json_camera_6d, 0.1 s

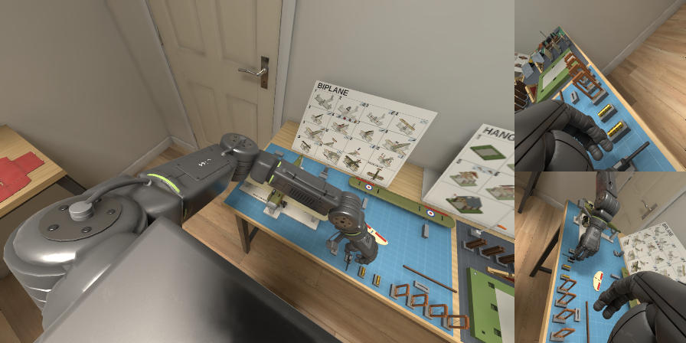R 512 314 250, 0 61 79, -48 -69 54, 50, tips 13 8 104, 20 70 105, 5 70 105, -8 34 55, -18 33 50. L 285 248 551, -1 61 79, -86 -42 31, 16, tips 13 -25 104, 20 -54 106, 5 -54 105, -9 -34 55, -18 -33 50. Base. Head 32 53. Camera 1435, 0 -61 -79
{"right": {"position": [0.512, 0.314, 0.250], "rotation": [-0.880, 0.377, -0.290, -0.475, -0.695, 0.540], "gripper": 0.050, "thumb": [0.013, 0.008, 0.104], "index": [0.020, 0.070, 0.105], "middle": [0.005, 0.070, 0.105], "ring": [-0.008, 0.034, 0.055], "little": [-0.018, 0.033, 0.050]}, "left": {"position": [0.285, 0.248, 0.551], "rotation": [-0.518, 0.676, -0.524, -0.855, -0.416, 0.308], "gripper": 0.016, "thumb": [0.013, -0.025, 0.104], "index": [0.020, -0.054, 0.106], "middle": [0.005, -0.054, 0.105], "ring": [-0.009, -0.034, 0.055], "little": [-0.018, -0.033, 0.050]}, "base": [0.000, 0.000, 0.000], "head": [0.552, 0.916]}

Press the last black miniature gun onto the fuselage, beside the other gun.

{"right": {"position": [0.512, 0.314, 0.250], "rotation": [-0.880, 0.377, -0.290, -0.475, -0.695, 0.540], "gripper": 0.050, "thumb": [0.013, 0.008, 0.104], "index": [0.019, 0.071, 0.105], "middle": [0.005, 0.070, 0.105], "ring": [-0.008, 0.034, 0.055], "little": [-0.018, 0.033, 0.050]}, "left": {"position": [0.285, 0.259, 0.565], "rotation": [-0.518, 0.677, -0.523, -0.855, -0.416, 0.308], "gripper": 0.016, "thumb": [0.013, -0.025, 0.104], "index": [0.020, -0.054, 0.106], "middle": [0.005, -0.054, 0.105], "ring": [-0.009, -0.034, 0.055], "little": [-0.018, -0.033, 0.050]}, "base": [0.000, 0.000, 0.000], "head": [0.551, 0.916]}
